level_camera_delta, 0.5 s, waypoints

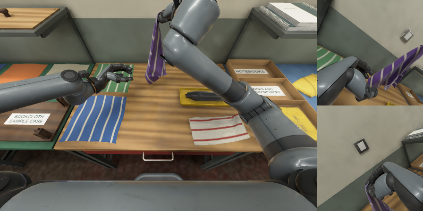R 9 161 479, -66 42 62, 68 0 73, 0, tips 17 43 122, 24 54 124, 6 52 123, -14 42 56. L -131 360 422, 94 27 19, 20 1 -98, 35, tips 17 -21 123, 26 -73 125, 6 -73 124, -13 -40 66. Base. Head 0 55. Camera 1304, 0 82 57, 100 0 0

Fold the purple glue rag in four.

R501500501500503500500t502514494i499491497m500495497r500500500 L504501500500499499499t500500500i500500500m500500500r500500500 B500500500
